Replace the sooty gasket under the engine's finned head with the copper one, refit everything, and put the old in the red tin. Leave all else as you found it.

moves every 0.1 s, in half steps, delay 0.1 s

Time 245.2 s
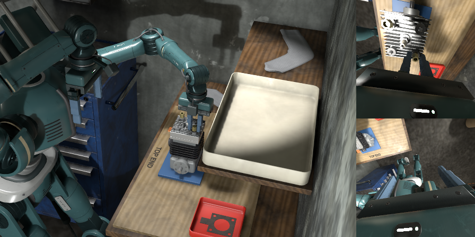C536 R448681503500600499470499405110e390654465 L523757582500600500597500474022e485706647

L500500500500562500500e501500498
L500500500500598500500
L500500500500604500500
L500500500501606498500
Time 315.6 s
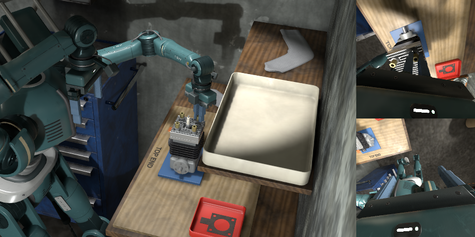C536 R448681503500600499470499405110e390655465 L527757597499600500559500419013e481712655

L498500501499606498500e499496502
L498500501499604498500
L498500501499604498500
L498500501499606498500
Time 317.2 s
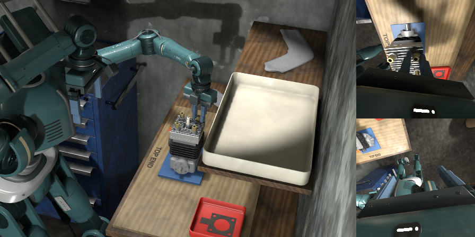C536 R448681503500600499470499405110e390655465 L527757597500600500588500453022e481711656

L500502500500410500478
L500502500500482500500
L500500500500560500500
L500500500500598500500
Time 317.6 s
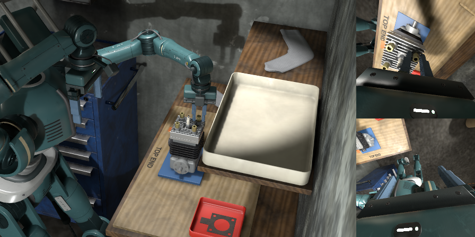C536 R448681503500600499470499405110e390655465 L527757597500600500599500484022e481711656

L500500500500604500500e501496498
L500500500502606499500
L500500500501606498500
L500500500499606498500
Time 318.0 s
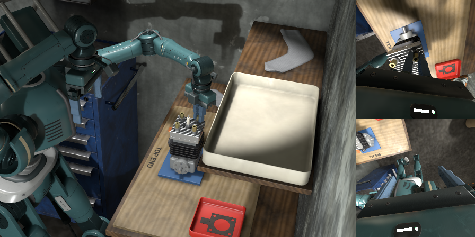C536 R448681503500600499470499405110e390655465 L527757597500600500559500419015e481711655

L500500500500604500500
L500500500499606498500
L500500500499604498500
L500500500499604498500e500496500
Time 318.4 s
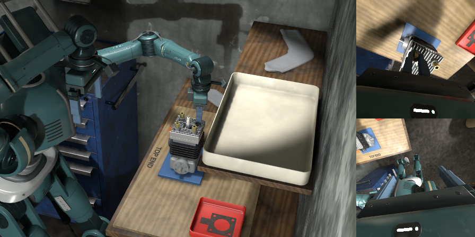C536 R448681503500600499470499405110e390655465 L527757597500600500484500401015e481713655

L500500500499592498510
L500500500499518498507
L501500502500438500500
L501500502500402500500
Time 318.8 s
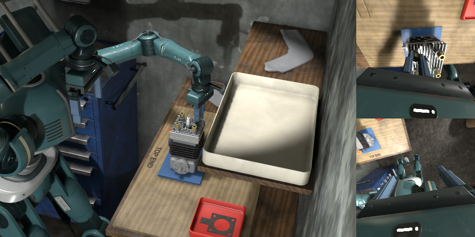C536 R448681503500600499470499405110e390655465 L527757597500600500452500412015e481712655

L500500500500394500500
L500500500498394501500
L500500500498396501500e500494500
L500500500499396502500
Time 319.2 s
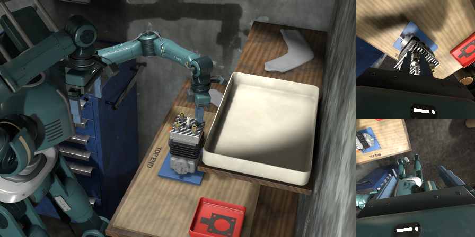C536 R448681503500600499470499405110e390655465 L527757597500600500528500404022e481713655

L500498500501394502500
L500500500501394502500
L500500500500394500500
L498500501500396500500e497492503
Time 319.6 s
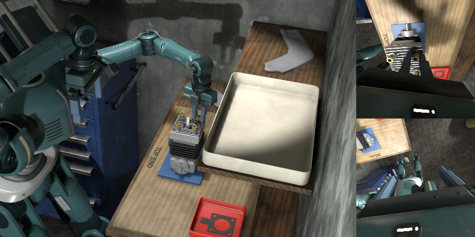C536 R448681503500600499470499405110e390654465 L527757597500600500588500453022e481712655

L500500500498410501478
L500500500498482501500
L500500500500562500500
L500500500502598499500
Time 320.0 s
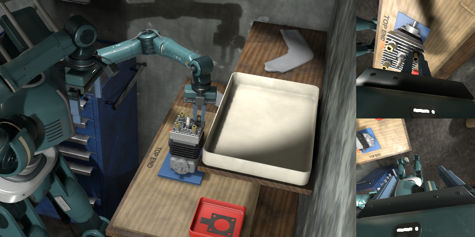C536 R448681503500600499470499405110e390655465 L527757597500600500599500485015e481711656

L500500500501604498500
L500500500499604498500
L500500500499606498500e500496500
L500500500499606498500
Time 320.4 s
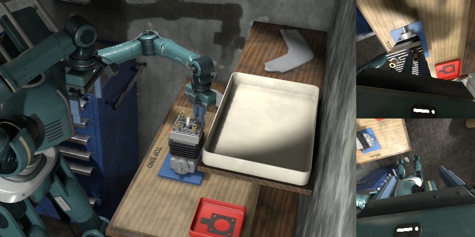C536 R448681503500600499470499405110e390655465 L527757597499600500559500419014e481712655

L500500500499604498500
L500500500499604498500
L500500500499606498500
L500500500499606498500
